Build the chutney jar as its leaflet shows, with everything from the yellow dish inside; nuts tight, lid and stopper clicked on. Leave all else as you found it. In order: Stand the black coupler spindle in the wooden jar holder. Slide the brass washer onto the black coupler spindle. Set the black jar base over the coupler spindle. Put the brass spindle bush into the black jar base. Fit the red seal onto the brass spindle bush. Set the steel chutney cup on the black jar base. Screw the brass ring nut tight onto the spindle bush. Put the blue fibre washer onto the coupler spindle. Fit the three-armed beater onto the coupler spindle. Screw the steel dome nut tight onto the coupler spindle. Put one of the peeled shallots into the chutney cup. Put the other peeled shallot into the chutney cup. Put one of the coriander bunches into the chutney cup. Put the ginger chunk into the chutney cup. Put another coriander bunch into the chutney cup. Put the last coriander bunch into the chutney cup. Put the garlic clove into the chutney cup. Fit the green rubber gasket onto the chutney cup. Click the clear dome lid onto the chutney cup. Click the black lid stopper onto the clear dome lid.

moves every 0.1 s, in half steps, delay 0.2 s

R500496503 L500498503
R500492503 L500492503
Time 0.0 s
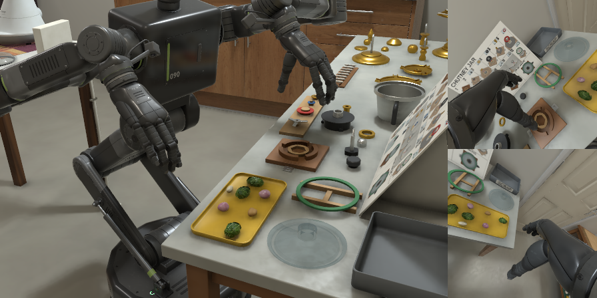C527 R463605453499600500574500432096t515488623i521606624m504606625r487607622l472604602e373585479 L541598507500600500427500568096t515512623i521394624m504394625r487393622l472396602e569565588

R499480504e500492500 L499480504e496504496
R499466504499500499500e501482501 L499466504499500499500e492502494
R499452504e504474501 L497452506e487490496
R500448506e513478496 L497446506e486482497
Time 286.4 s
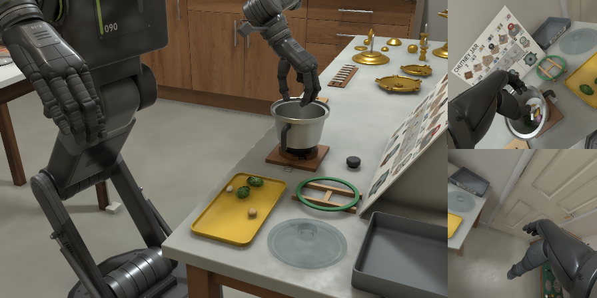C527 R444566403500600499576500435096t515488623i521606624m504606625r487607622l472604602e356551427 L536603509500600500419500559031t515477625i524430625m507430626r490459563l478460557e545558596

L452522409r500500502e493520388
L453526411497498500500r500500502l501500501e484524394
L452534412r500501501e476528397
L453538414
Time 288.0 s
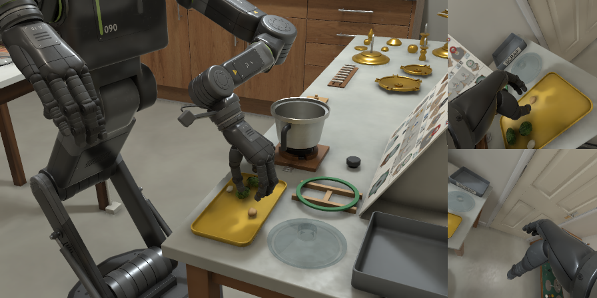C527 R444566403500600500576500435096t515488623i521606624m504606625r487607622l472604602e356552427 L510630458500600500419500559031t515476625i524430625m507430626r490460566l479460559e527575542

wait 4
L500504503500492500500t500497499i500501500m499502499
L499512501500484500500t501492498i499503499m499505498r500500499l500500499
L497522500500476500500t500498500i500501500m500502500r500500501l500501500
L497530497499474499500t500496500i500502500m500502500r500500499
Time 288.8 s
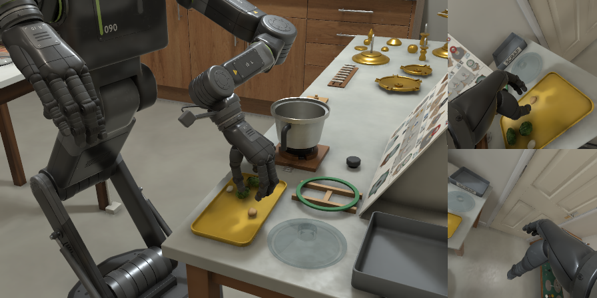C527 R444566403500600500576500435096t515488623i521606624m504606625r487607622l472604602e356552427 L510631458500600500417500556029t515475624i524431625m506431625r490460566l479460559e526576542

L499536499499482499500t500493498i500503499m500503499r500500497l500500498
L500538500500492500500t500502500i500501500m500499500r500499500l500500501e484512493
L501530501t500504501r500500501
L499518501
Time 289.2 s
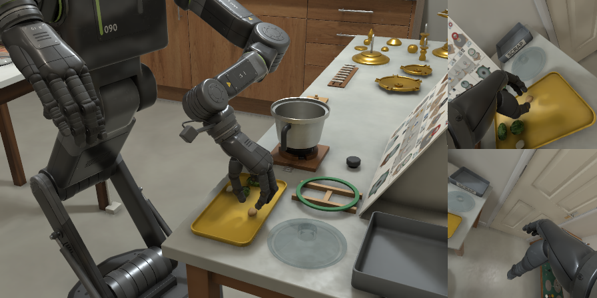C527 R444566403500600500576500435096t515488623i521606624m504606625r487607622l472604602e356552427 L509636457500600500410500544021t515470624i524433625m506434625r490460565l479461559e522580539

L497508503
hold
hold
Lt500496500i500502500m500503500
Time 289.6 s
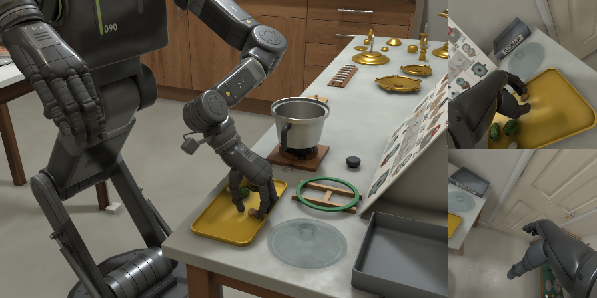C527 R444566403500600500576500435096t515488623i521606624m504606625r487607622l472604602e356551427 L509641457500600500410500543026t515474625i524433625m506433625r490460566l478461560e521581539

Lt500494500i500504500m500505500
Lt500494500i500504500
Lt500495500i500504500m500505500
Lt500495500i500504500m500505500
Lt500500499i500505500m500502500
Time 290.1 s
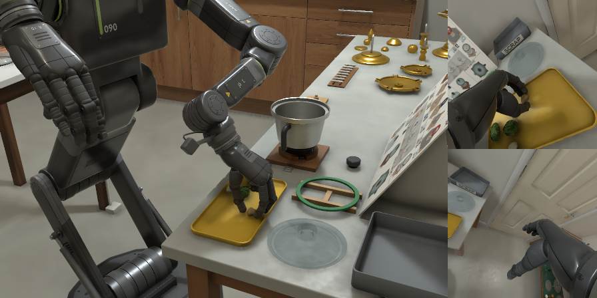C527 R444566403500600500576500435096t515488623i521606624m504606625r487607622l472604602e356551427 L509641457500600500410500543017t515468625i524437625m506437625r490460566l478461560e521581539

Lt500497499i500501500
Lt501492497i499501499m500503498r500500499l501500499
Lt501487497i499502499m500504498r500500497l501500497
Lt501487496i499504498m500505497
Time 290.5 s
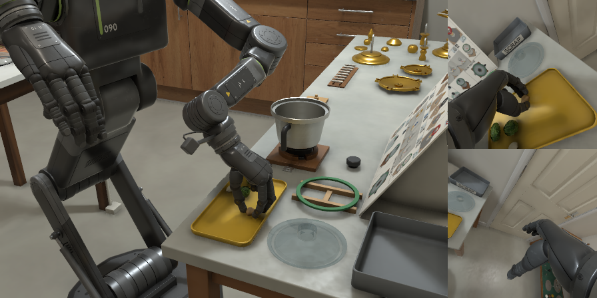C527 R444566403500600500576500435096t515488623i521606624m504606625r487607622l472604602e356551427 L509641457500600500410500543015t515469625i524439626m506439626r490460566l478461560e521581539

Lt501489497r500500497l501500497
Li499506498m499506498r500500497l501500497
hold
Lr500500497l500500498
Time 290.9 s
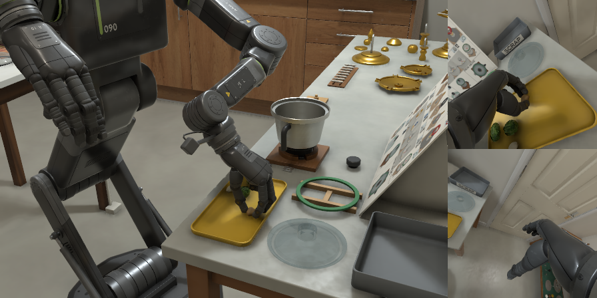C527 R444566403500600500576500435096t515488623i521606624m504606625r487607622l472604602e356551427 L509641457500600500410500543012t515466624i524438625m507438625r490460562l479461557e521581539

Li499505499r500500497l500500498
hold
L500492503r500499498l500499498
L501480504
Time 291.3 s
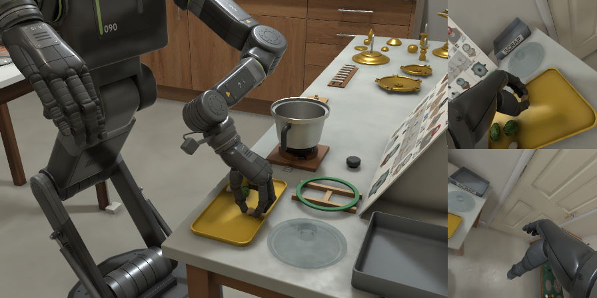C527 R444566403500600500576500435096t515488623i521606624m504606625r487607622l472604602e356551427 L509641457500600500410500543012t515466624i523438625m506439625r490460559l479461554e521581539

L508460514
L516440533t500490497r499499499l500499499
L527428552
L534426565e552466552
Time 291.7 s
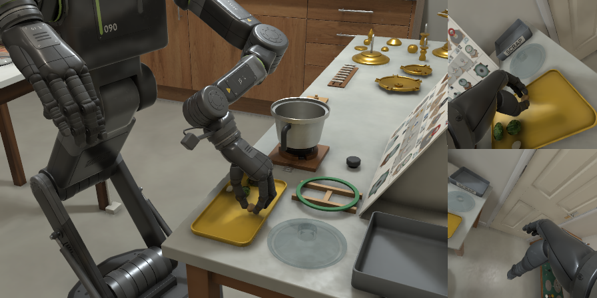C527 R444566403500600500576500435096t515488623i521606624m504606625r487607622l472604602e356551427 L510636458500600500410500543012t515466624i523438625m506439625r491459558l479460552e525579541

L540428574r500499499l500499499e555462561
L540430576e551462565
L541432581
L541436581
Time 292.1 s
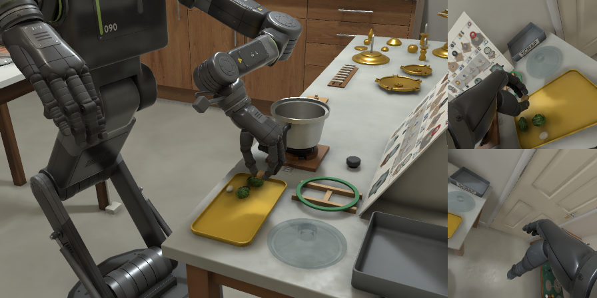C527 R444566403500600500576500435096t515488623i521606624m504606625r487607622l472604602e356552427 L516623469500600500410500543012t515466624i523439625m506439625r490459557l478459551e533574550

L544438583
L545444585
L545450588e527462592
L547456589
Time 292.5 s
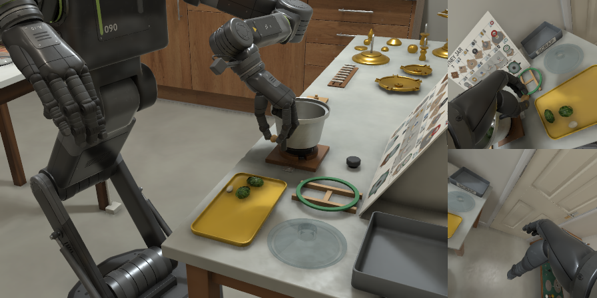C527 R444566403500600500576500435096t515488623i521606624m504606625r487607622l472604602e356552427 L525609487500600500410500543012t515466624i523439625m506439625r490458556l478458551e542566570

L548470591
L550488592
L542514582
L534542568
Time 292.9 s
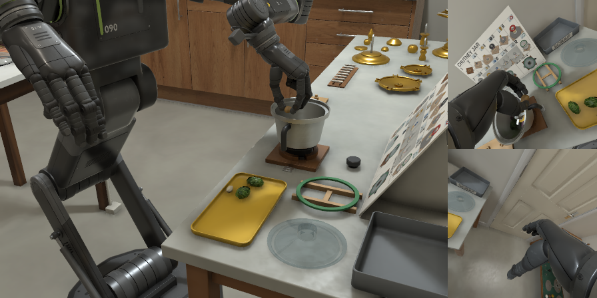C527 R444566403500600500576500435096t515488623i521606624m504606625r487607622l472604602e356552427 L535602505500600500410500543012t515466624i523439625m506439625r490458556l478458551e545560592

L523562545
L514568525e489514534
L506556511e493512513
L501536504
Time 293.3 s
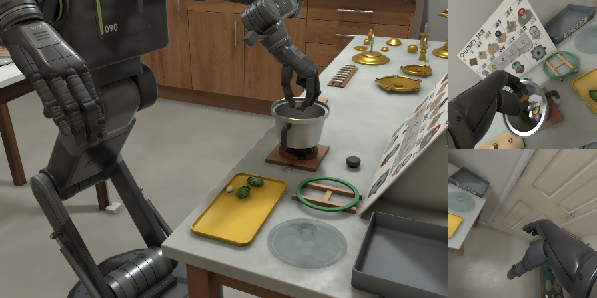C527 R444566403500600500576500435096t515488623i521606624m504606625r487607622l472604602e356552427 L541611517500600500410500543012t515466624i523439625m506439625r490458556l478458551e542561605

L501520501
L500508500
hold
hold
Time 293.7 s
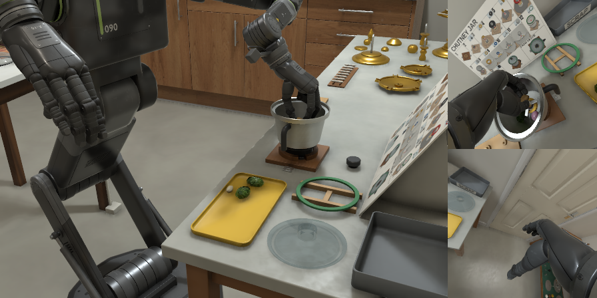C527 R444566403500600500576500435096t515488623i521606624m504606625r487607622l472604602e356551427 L542618518500600500410500543012t515466624i523439625m506439625r490458556l478458551e541563605

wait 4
L500500500
hold
hold
L501498501
hold
Lt500495499i500503499m500503499r500499500
L501500501t500501500i500501500m500501500r500500499
Li500499500m500499500r500501500
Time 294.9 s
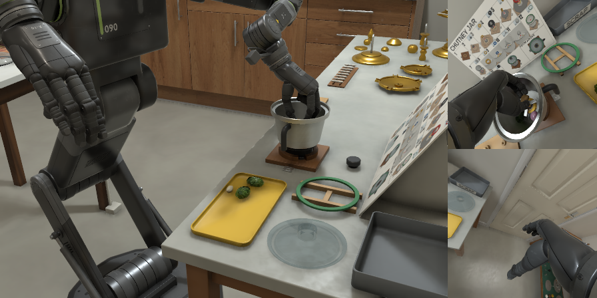C527 R444566403500600500576500435096t515488623i521606624m504606625r487607622l472604602e356551427 L542618518500600500410500543012t515466624i523439625m506439625r490458556l478458551e541563605

Lt500501500i500498500m500498500r500501500
L499490501t500501500i500497500m500497500
L499476501t500502500i500496500m500497500r500499500
L496454496499506499500t500509500i500491500m500492500r500501502l500501503
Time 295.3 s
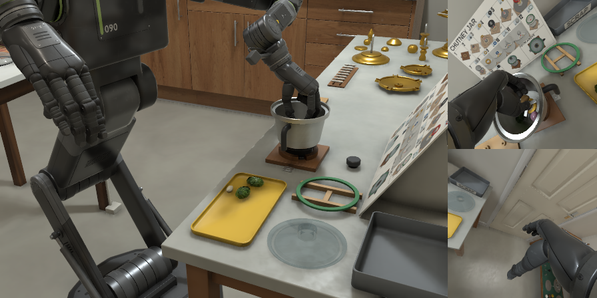C527 R444566403500600500576500435096t515488623i521606624m504606625r487607622l472604602e356552427 L542618518500600500410500543016t514468624i524437625m506437626r490459556l478458551e541563605

L490434487500514500500t500513500i500488500m500488500r500501506
L476430470500520500500i500491500r500501505l501502506
L456444448500524500500l500501504
L441472429500526500500t501503500r500499504l500500503e514500421
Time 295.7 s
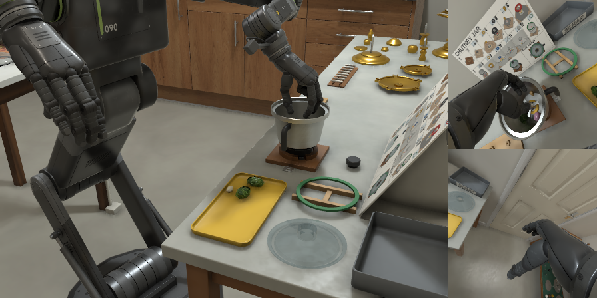C527 R444566403500600500576500435096t515488623i521606624m504606625r487607622l472604602e356551427 L540608516500600500412500548036t514478625i524427625m506427626r490460560l478459553e543559603

L432498421500526500500l500500502e510510408
L434520419500526500500e501520408
L432534421500526500500r500500502e494530412
L434544422499526501500l501500501e487532417
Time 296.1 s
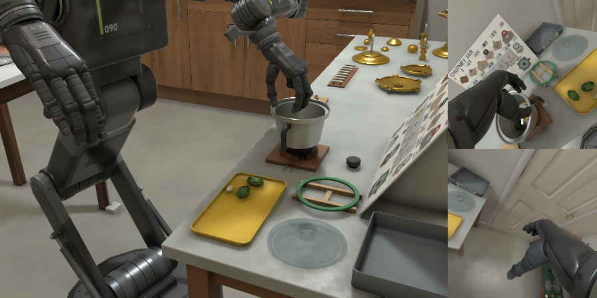C527 R444566403499600500576500435096t515488623i521606624m504606625r487607622l472604602e356552427 L528604502500600500422500563043t515482624i524424625m506424626r490459564l478460558e545561586

L436552428499526501500r500501501
L442558434499526501500l500500501
L446564438499526499500
L456566451499522499500
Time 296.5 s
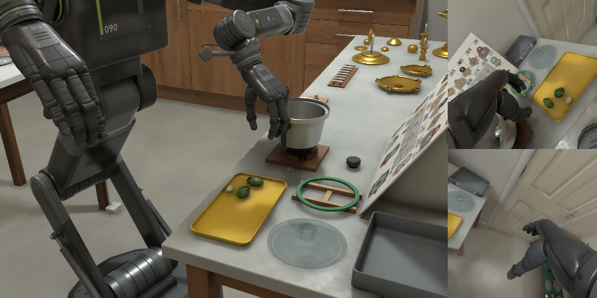C527 R444566403500600500576500435096t515488623i521606624m504606625r487607622l472604602e356552427 L515613486500600500435500576043t515482624i524424625m506424626r490459566l479460559e542568570

L469560466497518500500
L486546483499512501500
L494534494499508501500e494510497
L500518500
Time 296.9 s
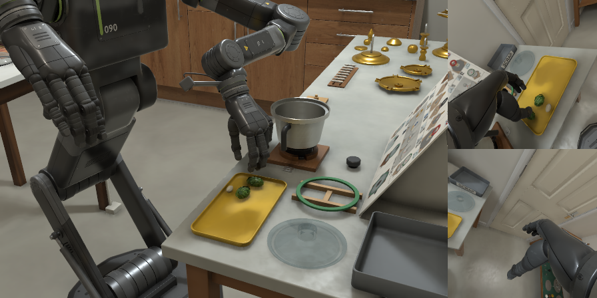C527 R444566403500600500576500435096t515488623i521606624m504606625r487607622l472604602e356552427 L507626476500600500447500585043t515482624i524424625m506424626r490460566l478460559e537575564

hold
L500500503
hold
hold
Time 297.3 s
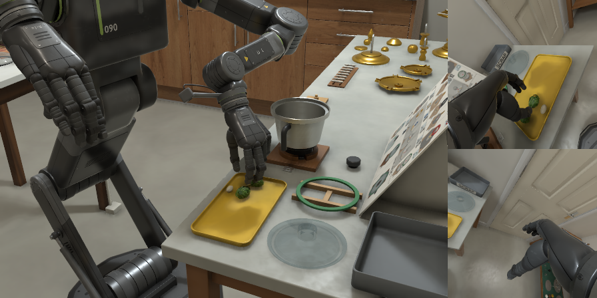C527 R444566403500600500576500435096t515488623i521606624m504606625r487607622l472604602e356552427 L506630475500600500449500586043t515482624i524424625m506424626r490460566l478460559e537575564

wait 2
L500508503
L500518503
L500530503
L500536503
L500538503
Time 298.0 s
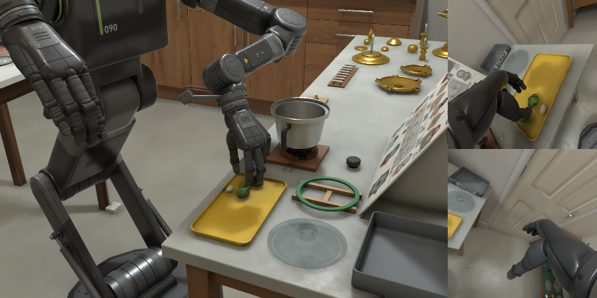C527 R444566403500600500576500435096t515488623i521606624m504606625r487607622l472604602e356552427 L506632476500600500449500586043t515482624i524424625m506424626r490460566l478460559e537577564

L500534503
L501522501
L501514501
hold
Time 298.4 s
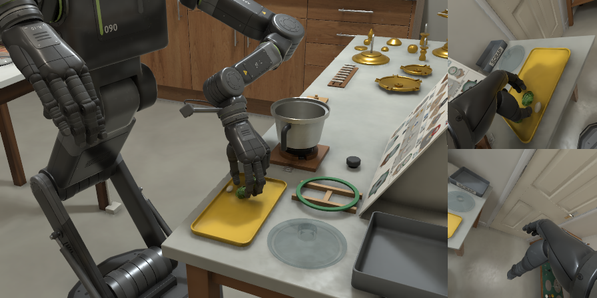C527 R444566403500600500576500435096t515488623i521606624m504606625r487607622l472604602e356552427 L507640476500600500449500586043t515482624i524424625m506424626r490460566l478460559e535581565

hold
hold
Lt500494500i500506500m500506500
Lt500489500i500511500m500512500
Lt500488500i500512500m500513500
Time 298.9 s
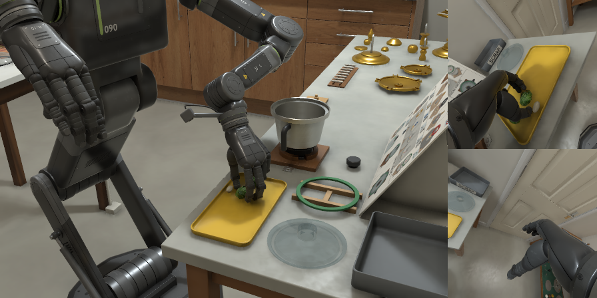C527 R444566403500600500576500435096t515488623i521606624m504606625r487607622l472604602e356552427 L507641476500600500449500586043t515482624i524425625m506424626r490460566l478460559e535581565

Lm500508500
Lt500497499i500501499m500499499
Lt501493497i499503498m500499498r500500497l501500498
Lt502490497i499504498m500501498
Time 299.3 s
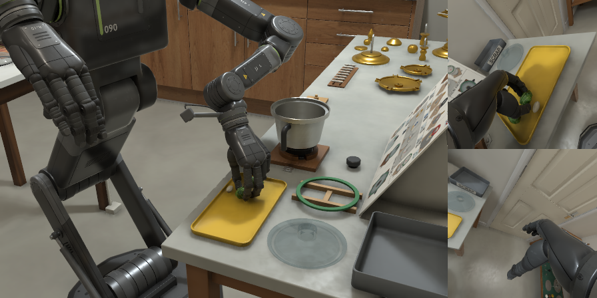C527 R444566403500600500576500435096t515488623i521606624m504606625r487607622l472604602e356552427 L507641476500600500449500586025t515475625i524433626m506436626r490460566l478460559e535581565

Li499506499r500500497l501499497
Lt502490498i499509498m500504499r500500497
Ll500500498
Lr500500497l500500498
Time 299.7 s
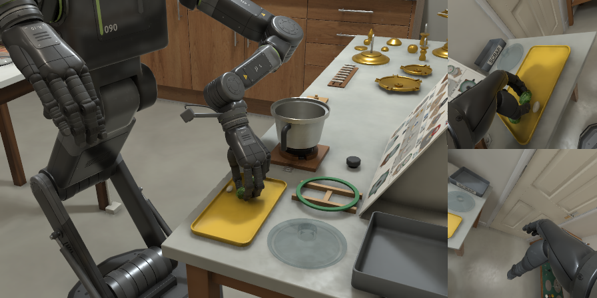C527 R444566403500600500576500435096t515488623i521606624m504606625r487607622l472604602e356552427 L507641476500600500449500586025t515473624i524431626m506435624r490460563l479460556e535581565

Lr500500497l500500498
hold
L499496501r500499497l500499498
L500484503
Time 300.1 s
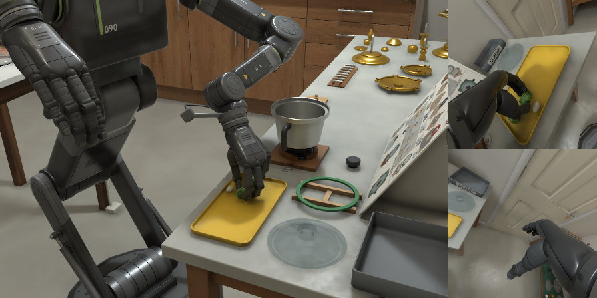C527 R444566403500600500576500435096t515488623i521606624m504606625r487607622l472604602e356552427 L507641476500600500449500586024t515473624i524432625m506436624r491460559l479460554e535581565

L501464504e510480496
L508436511r499499499l500499498e520464503
L516412521e527452513
L527402535e531446531
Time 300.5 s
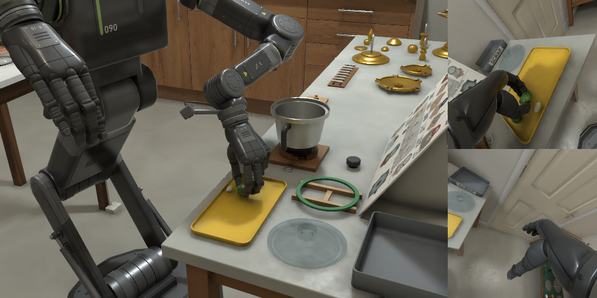C527 R444566403500600500576500435096t515488623i521606624m504606625r487607622l472604602e356552427 L507637476500600500449500586024t515473624i524432625m506436624r491459557l478459552e537577565

L538404549r500498499e531442548
L549414561
L557424571
L562436576
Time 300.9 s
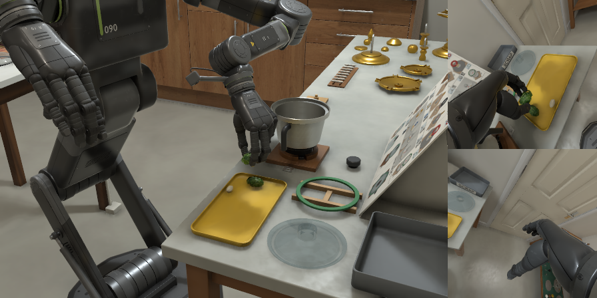C527 R444566403500600500576500435096t515488623i521606624m504606625r487607622l472604602e356552427 L513618483500600499449500586024t515473624i524432625m506436624r490457556l478458551e543566575

L564444581
L568454585
L569466586e489458613
L572482589e477462610
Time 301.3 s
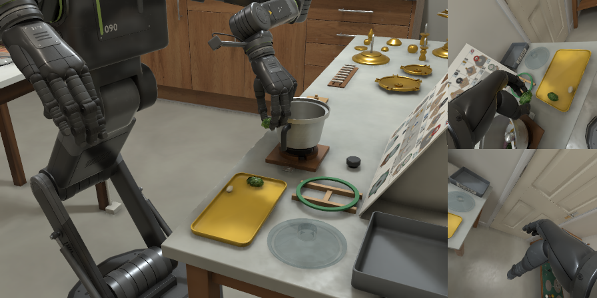C527 R444566403500600500576500435096t515488623i521606624m504606625r487607622l472604602e356552427 L525605499500600499449500586024t515473624i524432625m506436624r490457556l478458551e545557596

L571498588e470468609
L565524579t503489497e466482593
L555546566e469492571
L537560545
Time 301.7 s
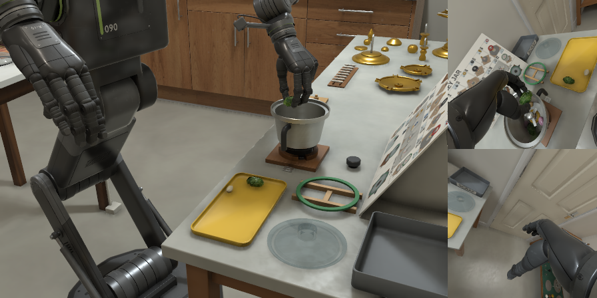C527 R444566403500600500576500435096t515488623i521606624m504606625r487607622l472604602e356552427 L539603516500600499449500586024t515473624i524432625m506436624r490457556l478458551e539551618

L520560525
L507548510
L501530501
L500514500
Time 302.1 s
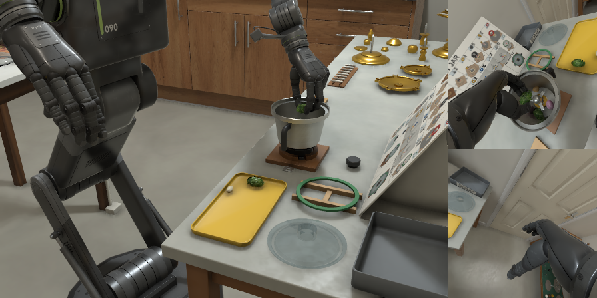C527 R444566403500600500576500435096t515488623i521606624m504606625r487607622l472604602e356552427 L546615524500600500449500586024t516473624i524432625m506436624r490457556l478458551e536553624

hold
hold
hold
L500500500t501495499i499504499m500501500
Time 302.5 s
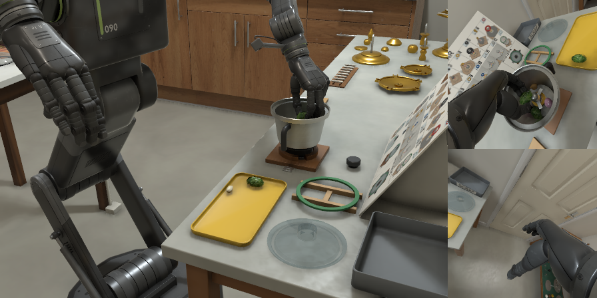C527 R444566403500600500576500435096t515488623i521606624m504606625r487607622l472604602e356552427 L546617525500600500449500586024t516473624i524432625m506436624r490457556l478458551e536553623

Lt499500500i500501500m500501500
Lt500501500i500499500m500499500
L500496500t500501500i500498500m500498500
L500484500500502500500t501502500i500497500m500497500
L499468499500504500500t500502500i500497500m500497500
L496456496500516500500t500505500i500495500m500492500r500502504l500502503
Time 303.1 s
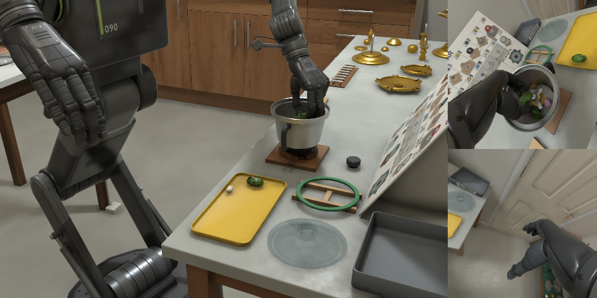C527 R444566403500600500576500435096t515488623i521606624m504606625r487607622l472604602e356552427 L546617524500600500449500586028t515475624i524430625m506435624r490457556l478458551e536553623

L490452490500528500500t500505500m500493501
L483452480499536499500t500504500m500494501r500502507l501502506
L476458470500536500500r500500504l500500504
L467468462500538500500r500500504l500500502
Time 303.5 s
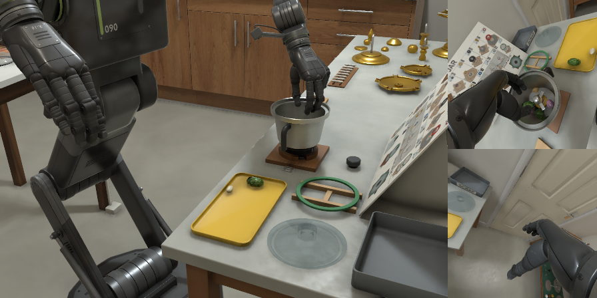C527 R444566403500600500576500435096t515488623i521606624m504606625r487607622l472604602e356552427 L545610523500600500459500591037t515479624i524426625m506428625r490458559l478460553e536551624

L465476459500538500500r500500502l500500502
L462484456500538500500r500500502
L462490456500538500500r500500502
L462498456500538500500l501500501e518504451
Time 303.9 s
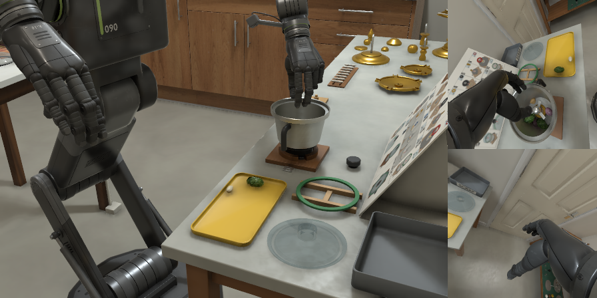C527 R444566403500600500576500435096t515488623i521606624m504606625r487607622l472604602e356552427 L539603516500600500484500599041t515481624i524425625m506426625r490459564l478460557e539550619

L460502455500538500500r500501501e518502445
L460506455500536500500r500501501l500500501
L462512456500536500500
L463514458499538501500l500501501
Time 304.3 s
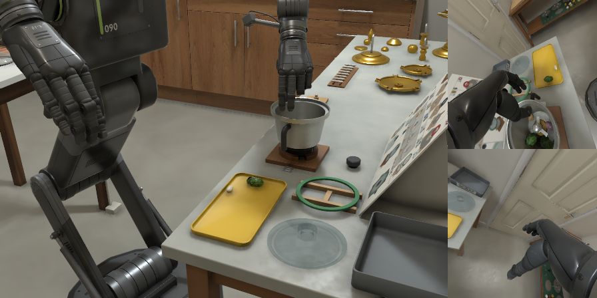C527 R444566403500600499576500435096t515488623i521606624m504606625r487607622l472604602e356551427 L530603506501600500514500599041t515481624i524425625m506426625r490459566l479460558e544551605

L465520459499538501500
L465524462500538500500
L466528463500536500500
L467534465500538500500
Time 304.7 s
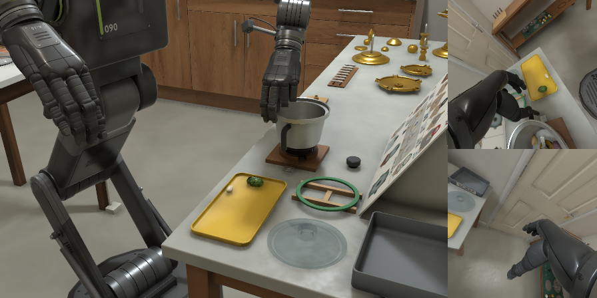C527 R444566403500600500576500435096t515488623i521606624m504606625r487607622l472604602e356551427 L523606497500600500539500592041t515481624i524425625m506426625r490460566l479461560e546555593

L472538469500536500500
L476544473500538500500
L480546477500538500500e493522448
L483550483499536501500
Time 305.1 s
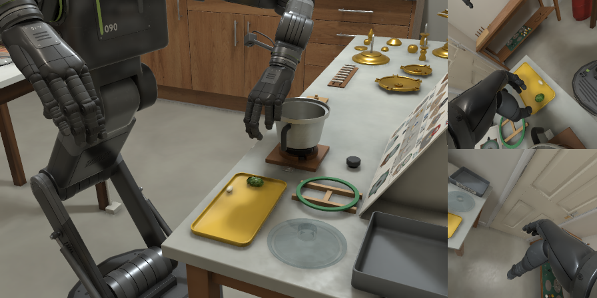C527 R444566403500600500576500435096t515488623i521606624m504606625r487607622l472604602e356551427 L517613490500600500560500580041t515481624i524425625m506426625r490460566l479461560e545559584

L487550487499534499500
L492546494500530500500
L496536499500524500500
L501528501500516500500
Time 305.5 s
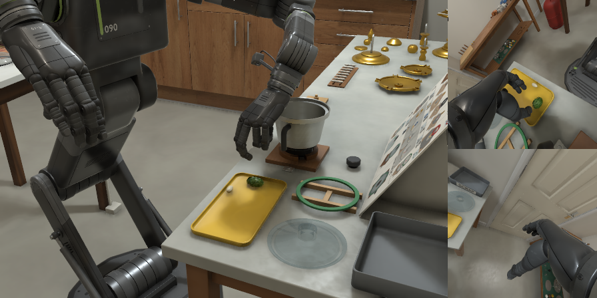C527 R444566403500600500576500435096t515488623i521606624m504606625r487607622l472604602e356552427 L513624486500600500580500560041t515481624i524425625m506426625r490460566l479461560e543566573

L500520503
L500510503499502499500
hold
hold
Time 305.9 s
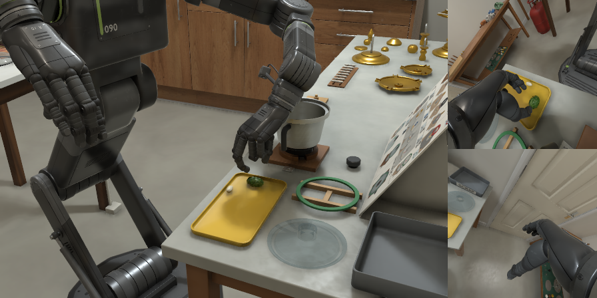C527 R444566403500600500576500435096t515488623i521606624m504606625r487607622l472604602e356552427 L513630486500600501585500552041t515481624i524425625m506426625r490460566l479461560e541569571

hold
hold
L500506503500504500500
L500516503499510501500
L499530501499512501500
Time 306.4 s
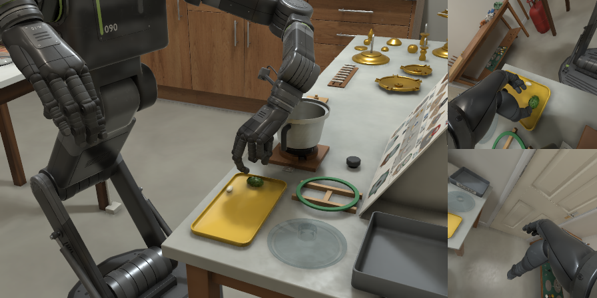C527 R444566403500600500576500435096t515488623i521606624m504606625r487607622l472604602e356552427 L513630486501600500585500552041t515481624i524425625m506426625r490460566l479461560e542569571

L501538501500512500500
L500538503500508500500
L500532503500504500500
L500522503
